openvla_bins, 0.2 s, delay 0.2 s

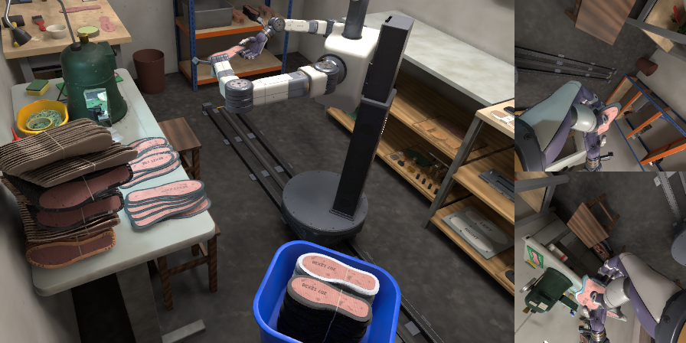R -83 -604 1931, -78 31 -54, -17 73 66, 26, tips 15 25 124, 21 66 125, 4 68 125, -12 66 121, -28 70 109. L -184 -504 1788, -3 -72 69, 17 -68 -71, 0, tips 15 -36 124, 20 -51 125, 4 -52 123, -12 -48 122, -28 -50 109. Base. Camera 1706, 6 -76 -65

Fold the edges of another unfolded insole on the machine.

128 128 128 128 128 128 35 128 130 128 128 125 128 128 126 128 128 125 128 128 125 128 128 128 128 128 128 128 0 128 128 128 128 128 128 128 128 128 128 128 128 128 128 128 128 128 128
